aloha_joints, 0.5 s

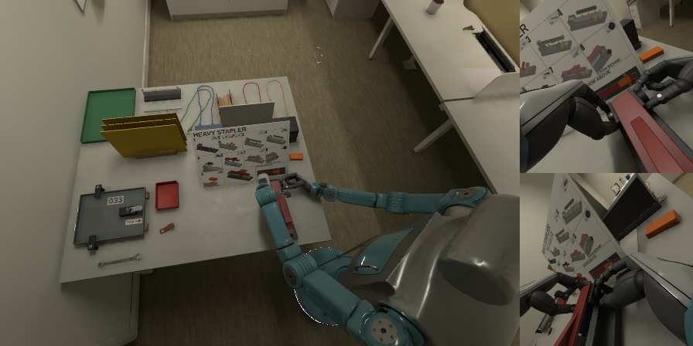R joints 21 9 -38 68 72 7 49, 567 -17 905, 47 88 0, 85 -45 -26, 2, tips 4 34 125, 27 58 125, 6 45 69. L joints 48 3 -28 58 34 -62 -5, 606 54 910, -8 -14 -99, -88 47 0, 8, tips 17 -31 124, 17 -63 125, 7 -45 63. Torso joints 389. Base. Camera 362 402 1966, 27 -32 -91, -69 -72 5
[0.841, 0.044, -0.484, 1.018, 0.585, -1.083, -0.095, 0.08, 0.017, -0.031, 0.124, 0.017, -0.063, 0.125, 0.007, -0.045, 0.063, 0.358, 0.156, -0.662, 1.195, 1.250, 0.117, 0.856, 0.02, 0.004, 0.034, 0.125, 0.027, 0.058, 0.125, 0.006, 0.045, 0.069, 0.389, 0.000, 0.000, 0.000]

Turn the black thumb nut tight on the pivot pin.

[0.841, 0.043, -0.485, 1.018, 0.585, -1.082, -0.093, 0.00, 0.020, -0.055, 0.114, 0.020, -0.038, 0.115, 0.007, -0.044, 0.063, 0.360, 0.154, -0.663, 1.192, 1.250, 0.116, 0.855, 0.00, 0.019, 0.042, 0.121, 0.018, 0.051, 0.122, 0.006, 0.045, 0.069, 0.389, 0.000, 0.000, 0.000]
